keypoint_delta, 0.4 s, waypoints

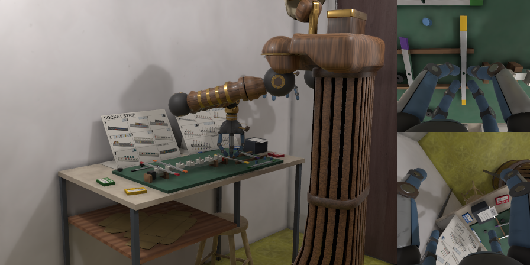R 516 255 2757, 0 100 0, -54 0 -84, 195, tips 0 -110 179, 109 0 179, 0 109 179, -109 0 179. L 170 509 2267, 0 100 0, -5 0 -100, 30, tips 0 24 178, 25 0 179, 0 -25 179, -25 0 179. Base. Camera 573, 0 17 98, 100 0 0

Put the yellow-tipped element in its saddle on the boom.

R500500500500499500500500500 L500516500501500516499500484t500491500i489500499m500510500r510500500 B500500500
